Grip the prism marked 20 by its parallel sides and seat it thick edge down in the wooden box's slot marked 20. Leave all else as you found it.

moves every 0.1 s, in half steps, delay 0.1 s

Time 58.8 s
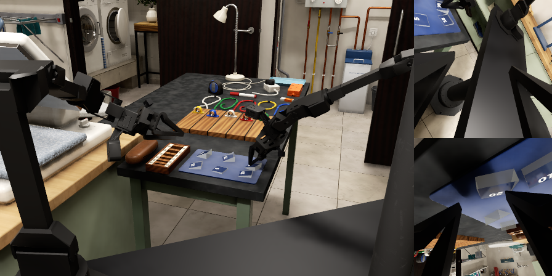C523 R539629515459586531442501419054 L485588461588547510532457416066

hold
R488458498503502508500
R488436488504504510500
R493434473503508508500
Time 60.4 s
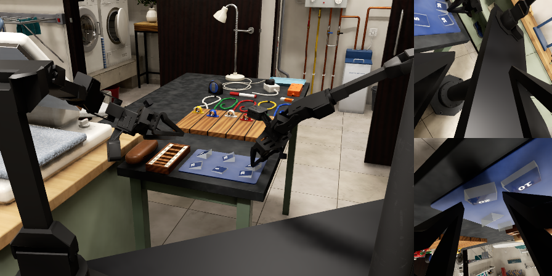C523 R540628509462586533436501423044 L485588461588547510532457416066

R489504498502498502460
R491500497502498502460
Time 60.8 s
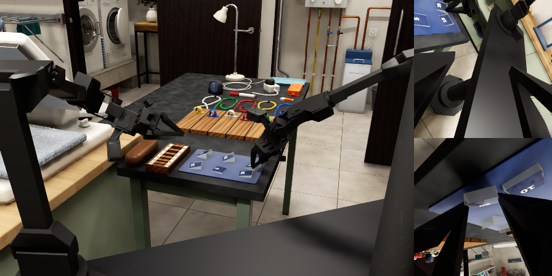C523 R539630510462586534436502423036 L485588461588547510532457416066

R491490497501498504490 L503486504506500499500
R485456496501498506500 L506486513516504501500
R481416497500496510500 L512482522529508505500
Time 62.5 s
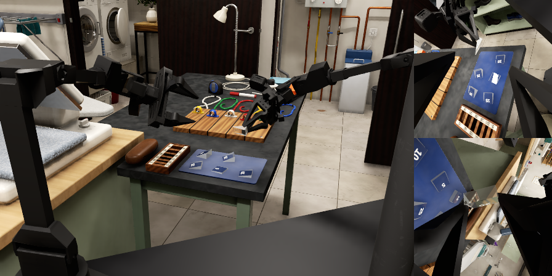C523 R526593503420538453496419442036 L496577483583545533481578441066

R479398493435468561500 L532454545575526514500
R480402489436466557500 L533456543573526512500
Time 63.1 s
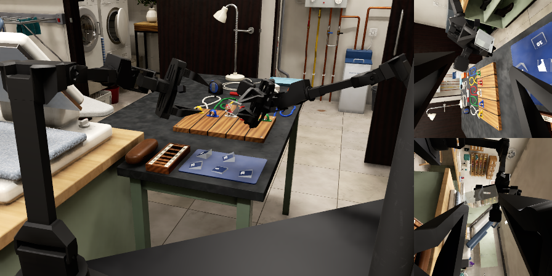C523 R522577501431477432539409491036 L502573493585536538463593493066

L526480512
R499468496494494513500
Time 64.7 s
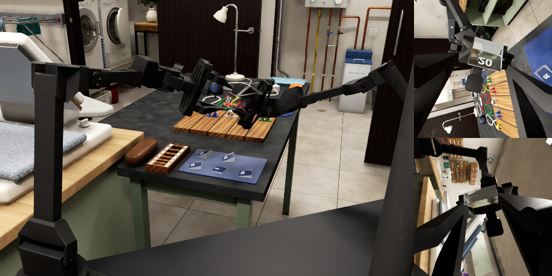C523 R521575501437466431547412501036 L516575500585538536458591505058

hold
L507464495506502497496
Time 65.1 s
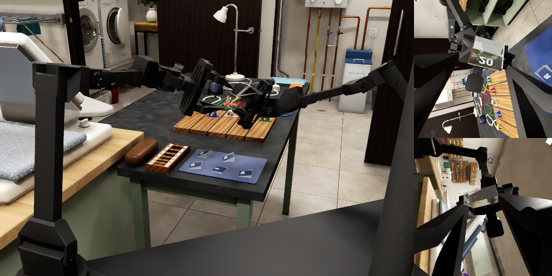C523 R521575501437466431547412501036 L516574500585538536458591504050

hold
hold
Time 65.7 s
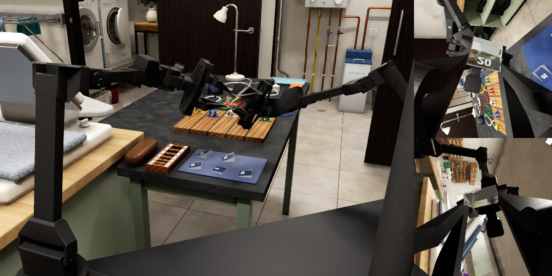C523 R521575501437465431547412501036 L516575500585540535456590503036

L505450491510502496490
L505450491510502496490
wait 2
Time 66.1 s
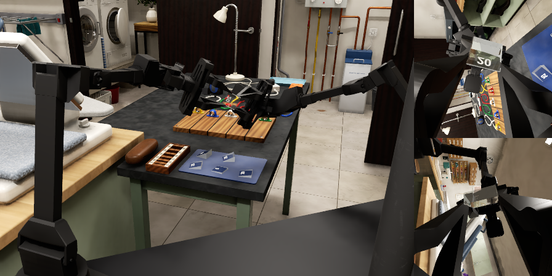C523 R521574501437465431547412501036 L516575500585540535456590503036

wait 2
R501478494503500506518
hold
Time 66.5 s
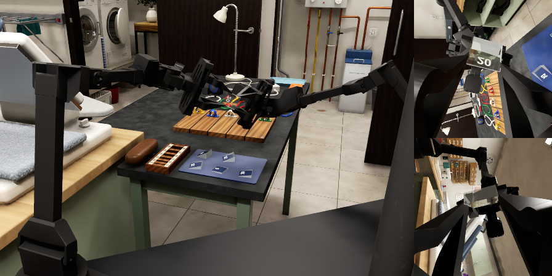C523 R521574501437465431547412501041 L516575500585540535456590503036

hold
hold
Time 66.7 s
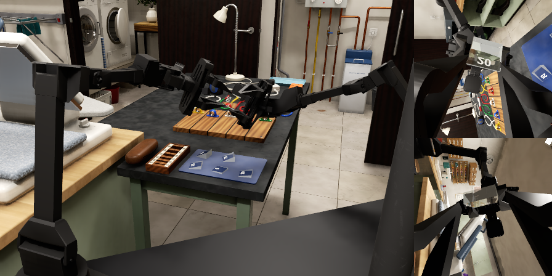C523 R521574501437465431547412501054 L516575499585540535456590503036

R507482503503500504512 L498460500510500498500
R519492517 L484480513509500507500
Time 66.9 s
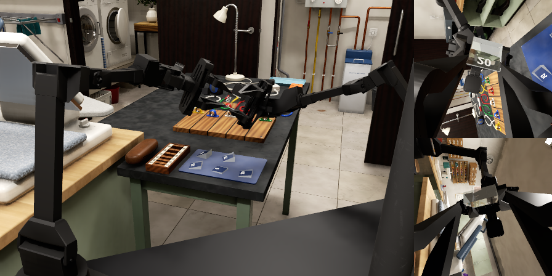C523 R521574501437465431547412501066 L516575499585540535456590504036

R540494534506504501500 L462498527514502522500
R565488550510508498500 L436516541518502538500
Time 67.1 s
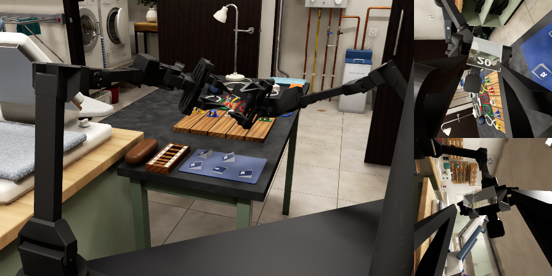C523 R522575501437466430547412501066 L515576500583543535452588506036

R589484558519516493500 L408534556523504555500
R606470551528522483500 L387544563531506568500
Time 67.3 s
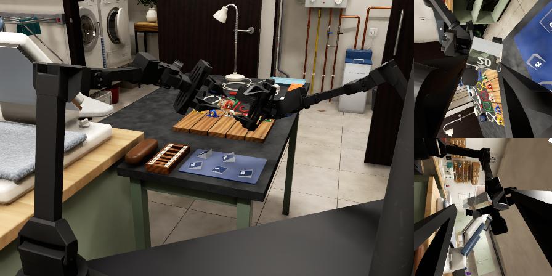C523 R528579506434470431543410498066 L509580503577553536441580511036

R606470539531524479500 L376552569535508577500
R592476527529522477500 L370558572538510583500
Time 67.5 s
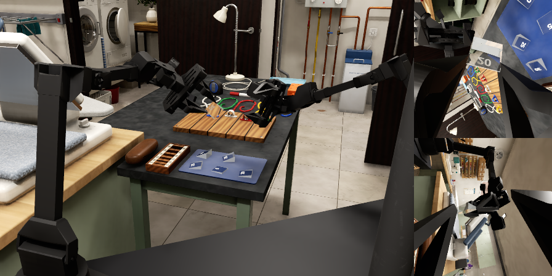C523 R536578510428480434536407489066 L500586508566565538426565518036

R572480517523518480500 L370566572538510585500
R552480510518512485500 L367576569537510587500
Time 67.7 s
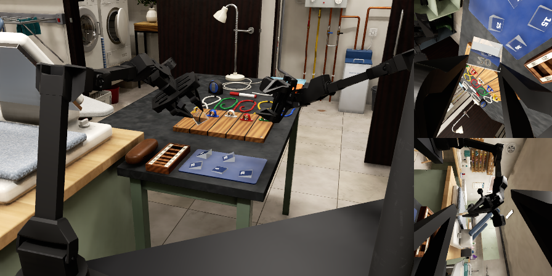C523 R542579512423489437529406482066 L490593513551575542414544526036

R537478504513508492500 L377576563533510580500
L393570554527508566500
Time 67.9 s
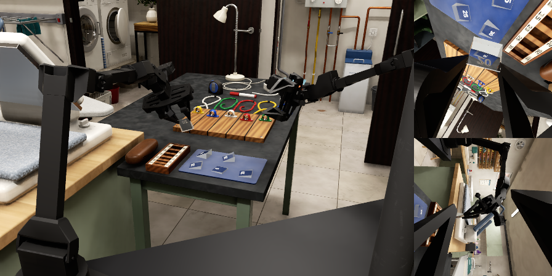C523 R545579513421494439524405479066 L481600518534581548407521531036

L421560539520506545500
R508472499505502503500 L454546526
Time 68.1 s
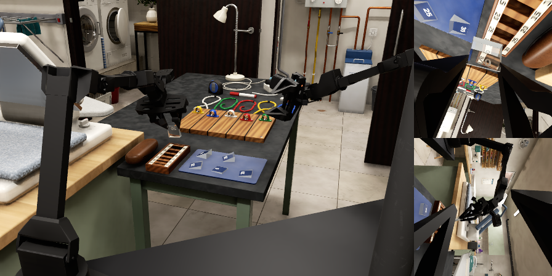C523 R546580513421495439523405478066 L474607521523583552406505534036

R506470499 L476528514
hold
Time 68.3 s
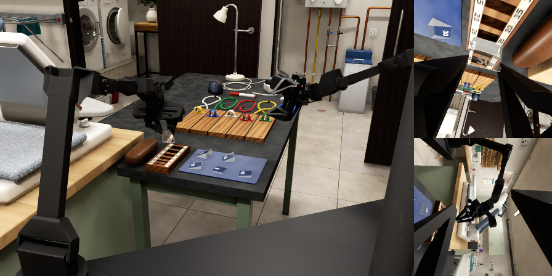C523 R546580513421495439522405478066 L471611522520583553406500535036

hold
L495488507
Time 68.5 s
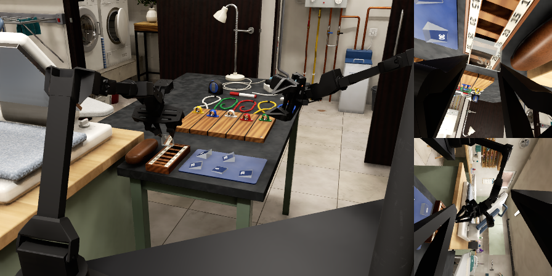C523 R546580513421495439522405478066 L471612522519583553406500535036

hold
L497492507
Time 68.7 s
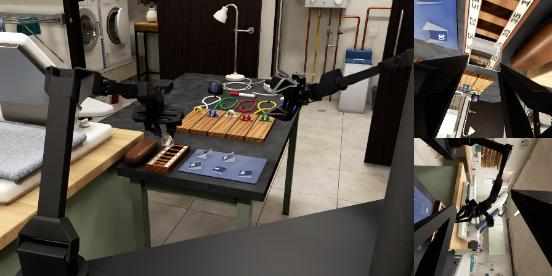C523 R546580513421495439522405478066 L471612522519583553406500535036

L501498506506502501500
L503506506508502499500
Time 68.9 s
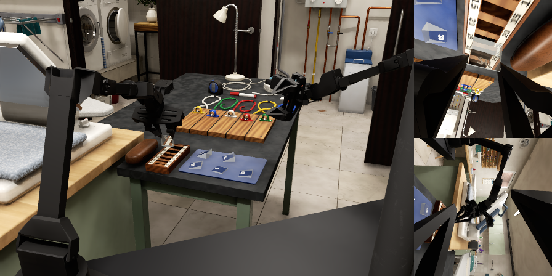C523 R546580513421495439522405478066 L471612523519582553406499535036

L505514503
L507514503506502499500
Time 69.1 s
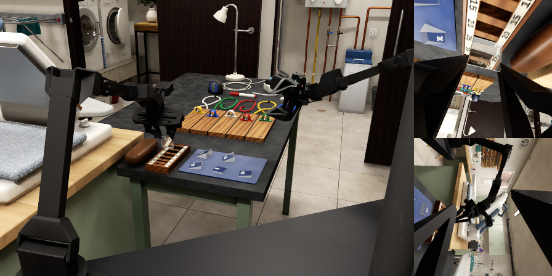C523 R546580513421495439522405478066 L471614523520582554406499535036

L505512503
L505506503
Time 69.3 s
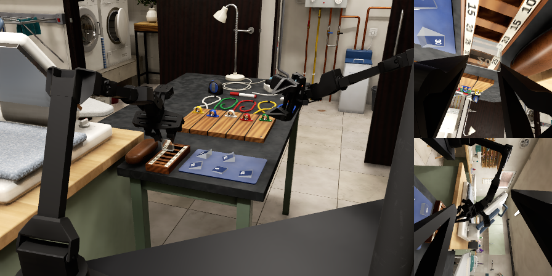C523 R546580513421495439522405478066 L471617523520582554406499535036

L507500503
L507494503
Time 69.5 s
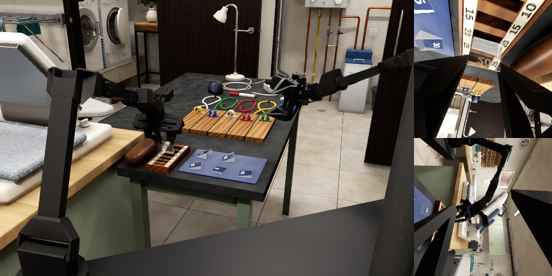C523 R546580513421495439522405478066 L471618523520582554406499535036

hold
hold
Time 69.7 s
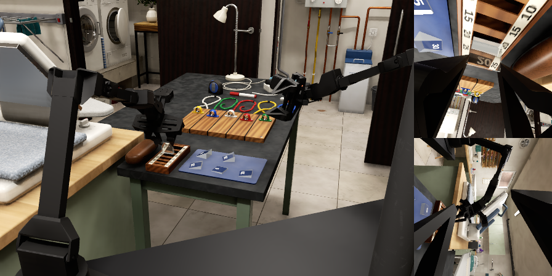C523 R546580513421495439522405478066 L471619523519582554406499535036

hold
L507490505504504499500
L507492507504506501500
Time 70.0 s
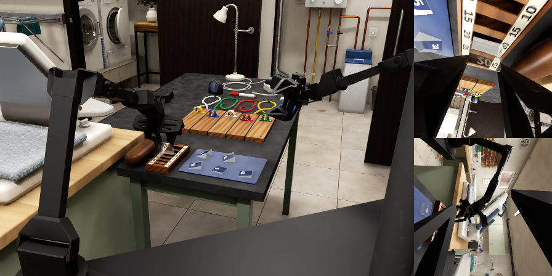C523 R546580513421495439522405478066 L471619523520582554407499536036

L507494507
L507492507
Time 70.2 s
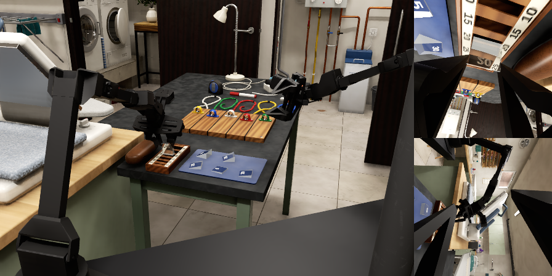C523 R546580513421495439522405478066 L471620523520582554407498537036

L507490507
L507492507
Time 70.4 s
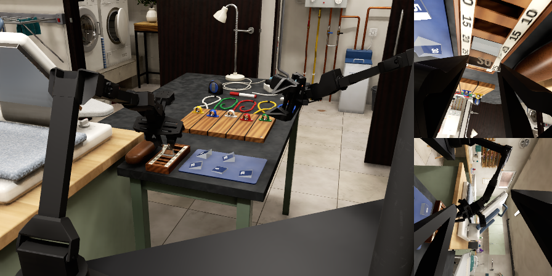C523 R546580513421495439522405478066 L471620523520582554407498537036

L505496503
L504500501
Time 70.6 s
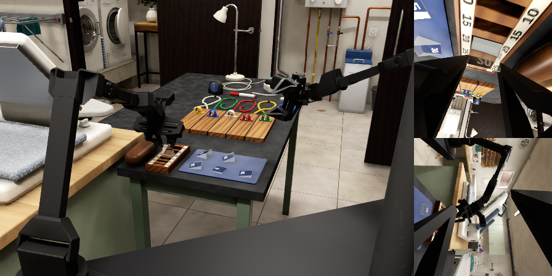C523 R546580513421495439522405478066 L472620523520581555407498537036

L504506499
L504512497
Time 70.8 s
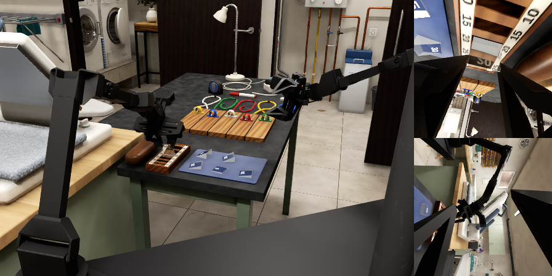C523 R546580513421495439522405478066 L472620523520581555407498537036

L504516497
L503520495
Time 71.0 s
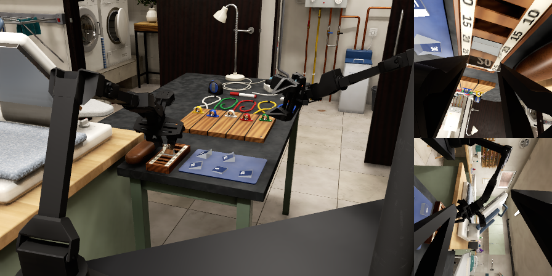C523 R546580513421495439522405478066 L472620524520580556407498537036

L501520496
hold
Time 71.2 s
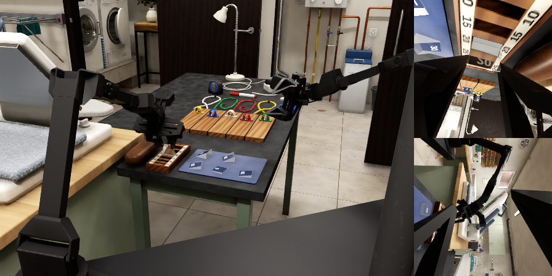C523 R546580513421495439522405478066 L472621524521580557407497537036

hold
hold
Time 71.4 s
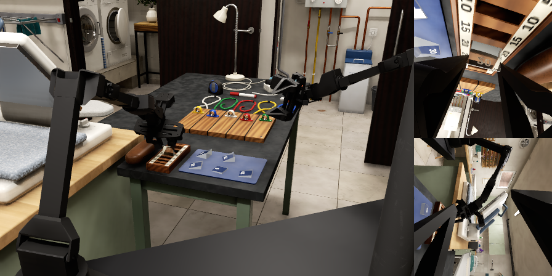C523 R546580513421495439522405478066 L472624523520581555407498537036

hold
L504494499500500500516
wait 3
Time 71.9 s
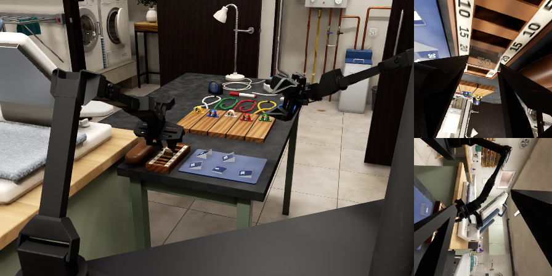C523 R546580513421495439522405478066 L472624523520581555407498537036

hold
hold
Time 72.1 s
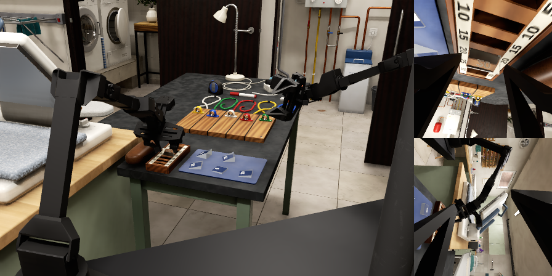C523 R546580513421495439522405478066 L472625523520582554407498537052

L505482503
L505450507508500497500
L506414509512500496514
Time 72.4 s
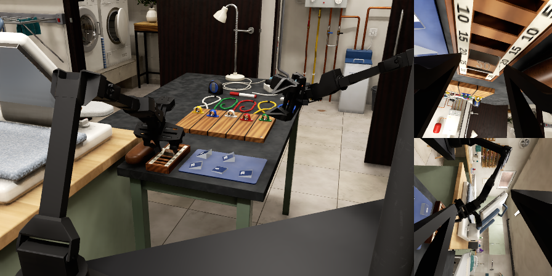C523 R546580513421495439522405478066 L472625523520582554407498537052

L501378506513498496500
L493348497
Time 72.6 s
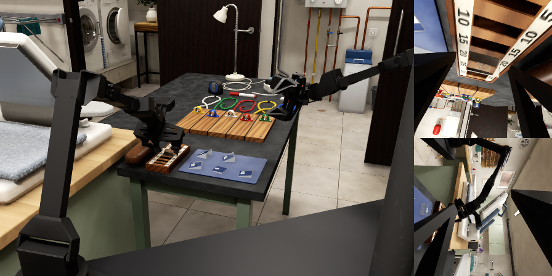C523 R546580513421495439522405478066 L472624522520582553407498538066

L483350472514498498500
L475368449510500500500
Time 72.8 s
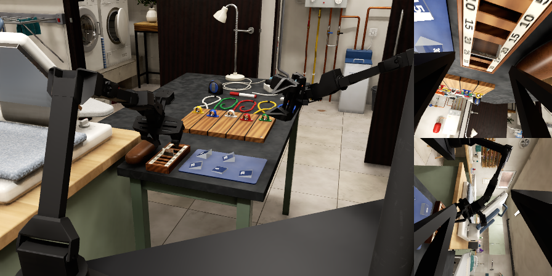C523 R546580513421495439522405478066 L471615521520582554407498537066

L469390438
L470408442
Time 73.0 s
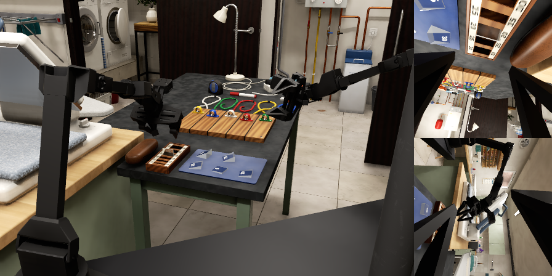C523 R546580513421495439522405478066 L470607517520581555407497538066

L475424458
L481436471
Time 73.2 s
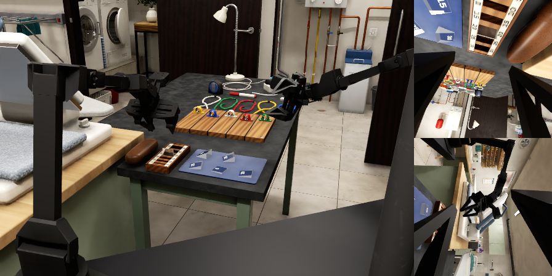C523 R546580513421495439522405478066 L468602512520581555407497537066

L487450484
L490458491
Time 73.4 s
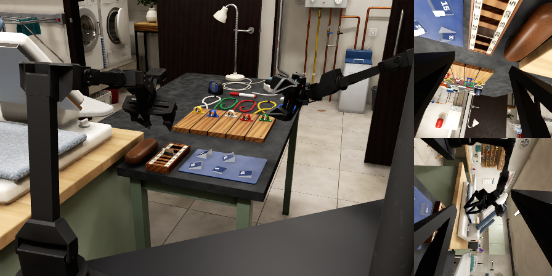C523 R546580513421495439522405478066 L467600510520581555407497537066

hold
hold
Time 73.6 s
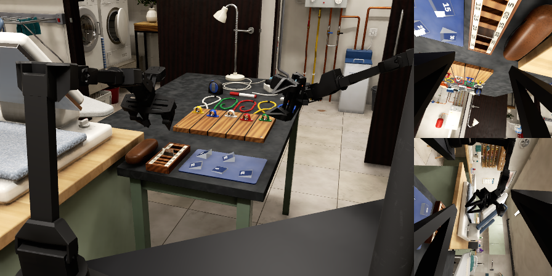C523 R546580513421495439522405478066 L467599509520581555407497537066

hold
hold
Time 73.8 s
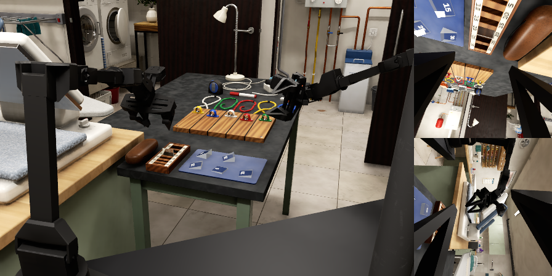C523 R546580513421495439522405478066 L467599509520581555407497537066

hold
hold
